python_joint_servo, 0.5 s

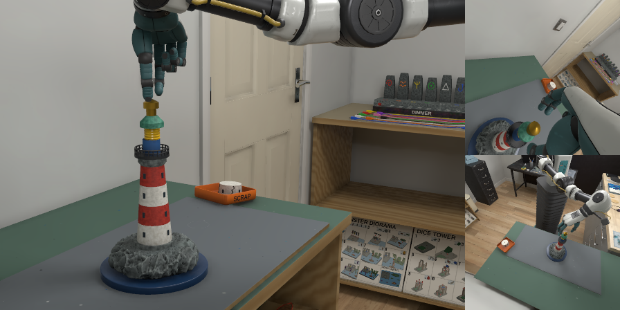R joints 78 -4 26 -39 -112 98, 625 -299 1164, 1 0 -100, -28 -96 0, 57, tips 15 11 124, 24 83 125, 7 83 125, -10 40 66, -22 39 59. Torso joints 432. Base. Camera 764 613 1268, -28 -93 -22, -96 29 1
arm.servo_j([1.358, -0.063, 0.448, -0.677, -1.952, 1.705])
arm.gripper.move(0.057)
arm.move_thumb(0.015, 0.011, 0.124)
arm.move_index(0.024, 0.083, 0.125)
arm.move_middle(0.007, 0.083, 0.125)
arm.move_ring(-0.010, 0.040, 0.066)
arm.move_little(-0.022, 0.039, 0.059)
torso.move(0.432)
base.move(0.000, 0.000, 0.000)

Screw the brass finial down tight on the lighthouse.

arm.servo_j([1.343, 0.079, 0.507, -0.669, -1.751, 1.687])
arm.move_index(0.024, 0.082, 0.125)
arm.move_ring(-0.010, 0.040, 0.065)
arm.move_little(-0.021, 0.039, 0.059)
